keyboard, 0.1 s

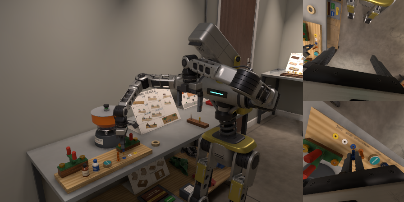R -181 663 1225, 0 100 0, -6 0 -100, 11. L 166 381 1073, 0 100 0, 66 0 -75, 110. Base. Camera 773, -1 31 95, 100 3 0

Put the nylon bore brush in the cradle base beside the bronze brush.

R> f5 x11
